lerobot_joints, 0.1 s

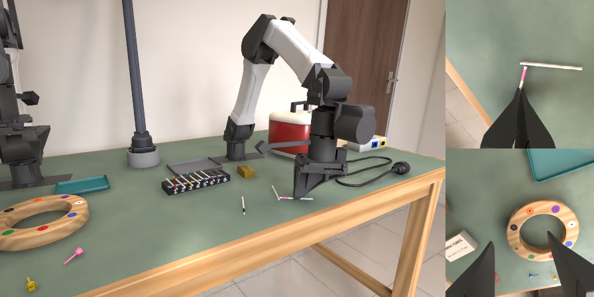R joints 13 -7 112 74 92 12, 253 -252 116, 2 -4 -100, -1 100 -4, 75. L joints -7 23 102 55 89 57, 394 303 12, -1 -1 -100, -90 44 0, 3. Camera 844 -53 276, -90 35 -27, 36 93 0
{"right_j1.pos": 13.3, "right_j2.pos": -7.1, "right_j3.pos": 112.1, "right_j4.pos": 74.4, "right_j5.pos": 92.4, "right_j6.pos": 12.5, "right_grip.pos": 100, "left_j1.pos": -7.3, "left_j2.pos": 23.0, "left_j3.pos": 102.3, "left_j4.pos": 55.2, "left_j5.pos": 89.3, "left_j6.pos": 56.9, "left_grip.pos": 4}

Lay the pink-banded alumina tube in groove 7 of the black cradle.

{"right_j1.pos": 13.3, "right_j2.pos": -7.1, "right_j3.pos": 112.1, "right_j4.pos": 74.4, "right_j5.pos": 92.4, "right_j6.pos": 12.5, "right_grip.pos": 100, "left_j1.pos": -7.3, "left_j2.pos": 22.8, "left_j3.pos": 102.3, "left_j4.pos": 55.2, "left_j5.pos": 89.2, "left_j6.pos": 56.6, "left_grip.pos": 0}
